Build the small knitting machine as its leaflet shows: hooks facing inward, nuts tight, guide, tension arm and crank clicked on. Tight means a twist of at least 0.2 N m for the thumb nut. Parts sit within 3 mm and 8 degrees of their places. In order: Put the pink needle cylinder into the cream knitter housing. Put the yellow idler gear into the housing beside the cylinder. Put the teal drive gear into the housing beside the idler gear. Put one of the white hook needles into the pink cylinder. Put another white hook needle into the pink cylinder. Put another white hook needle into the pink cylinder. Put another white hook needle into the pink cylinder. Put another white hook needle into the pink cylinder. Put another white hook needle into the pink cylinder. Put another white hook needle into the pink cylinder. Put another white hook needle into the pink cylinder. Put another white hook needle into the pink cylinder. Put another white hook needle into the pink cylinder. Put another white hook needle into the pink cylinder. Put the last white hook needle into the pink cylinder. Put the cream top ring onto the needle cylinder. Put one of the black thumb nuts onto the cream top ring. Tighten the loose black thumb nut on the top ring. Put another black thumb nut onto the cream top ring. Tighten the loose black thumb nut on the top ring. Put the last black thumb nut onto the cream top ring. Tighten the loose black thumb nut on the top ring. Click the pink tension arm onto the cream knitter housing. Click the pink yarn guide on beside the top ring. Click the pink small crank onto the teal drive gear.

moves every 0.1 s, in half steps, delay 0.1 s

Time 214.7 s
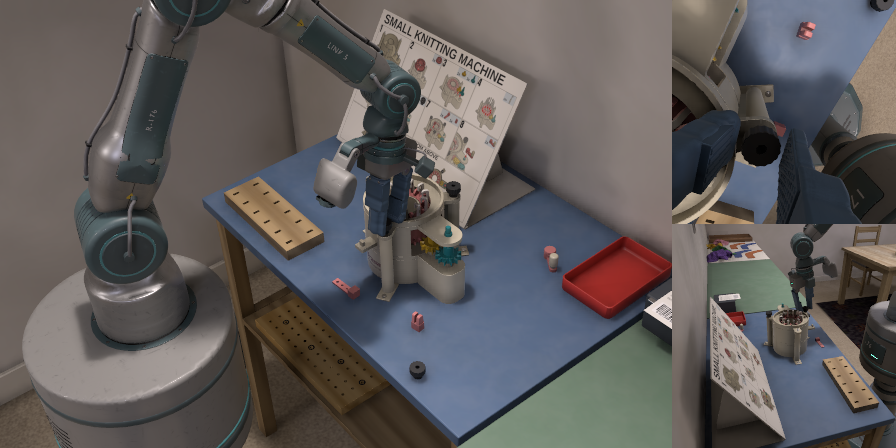C539 R501756551490598485443482420032e442628535

R516498496500378498500
R514498500500388498500
R510498502498404500500
R507498503498432500484
R501498504500468498500
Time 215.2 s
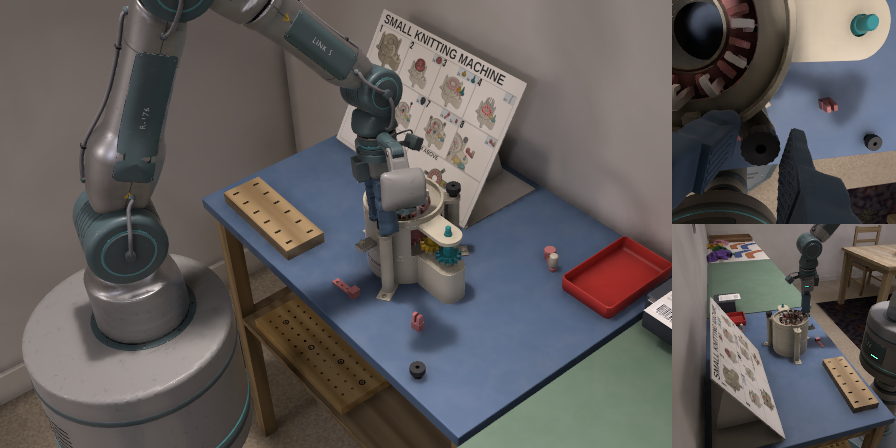C539 R505756551507598483537482409032e437626534

R495498505502506498500
R492498501500544498500
R489496496500578500500
R486496498502604500500
R484496500502618500500
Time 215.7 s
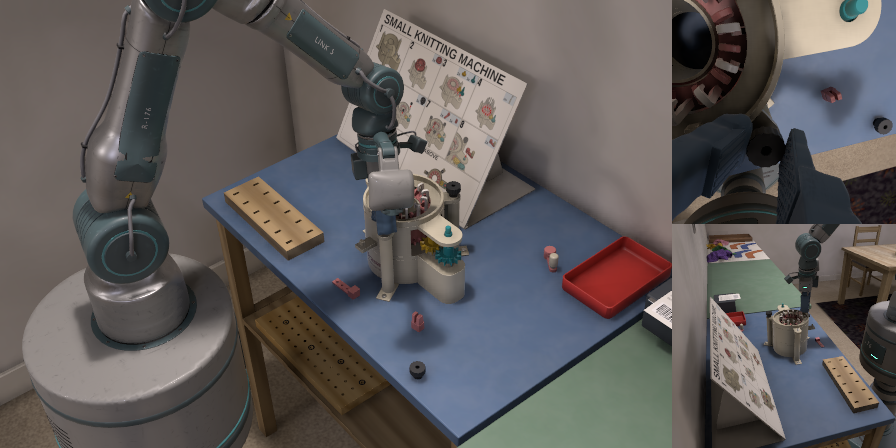C539 R504756551502598481507481402024e438627535

R484496502502622500490
R485496506502622500500
R487496510502622500500
R490496512502622500500
R494496513502620498500
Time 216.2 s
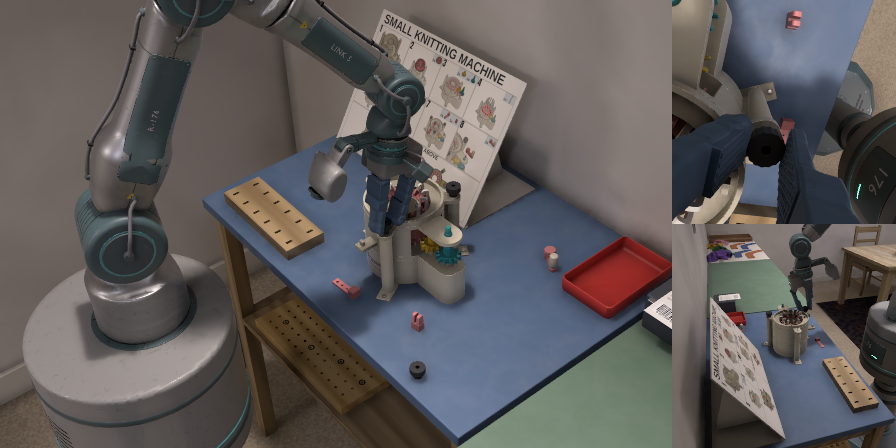C539 R500756553485598491415482451024e443629535

R496496515500620498500
R500496514500620498500
R502496514502622498500
R506496513502622498500
R510496511500620498500
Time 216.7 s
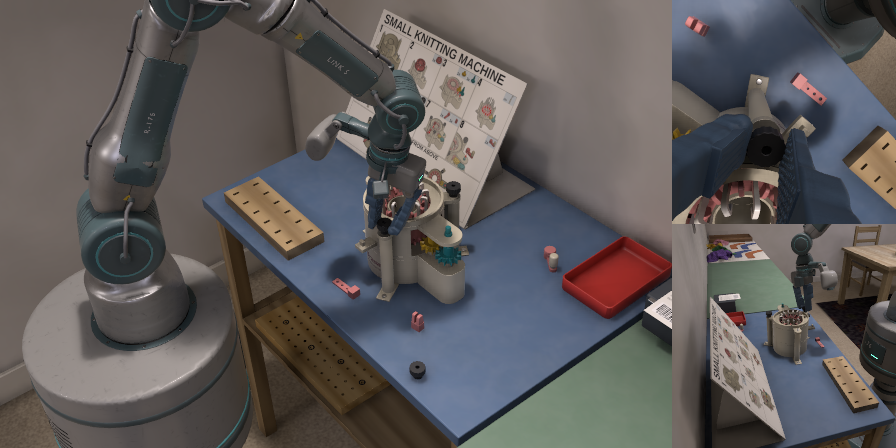C539 R500756556484598508413482546024e443628531

R511496508500620498500
R513496506500620498500
R514496502500620498500
R514496500500618498500
R514496496500614498500
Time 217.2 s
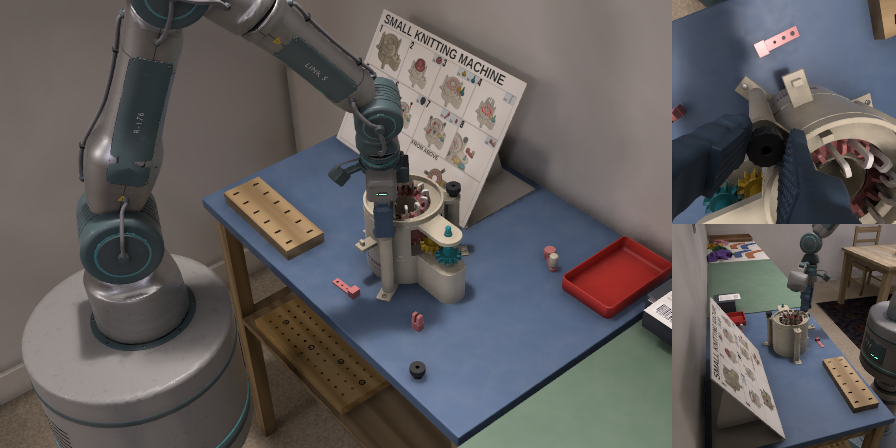C539 R504756558503598518513482597024e437626529

R513496494500610498500
R511496490500604498500
R509496491500598498500
R506496489502596498500
R504496487502596498500
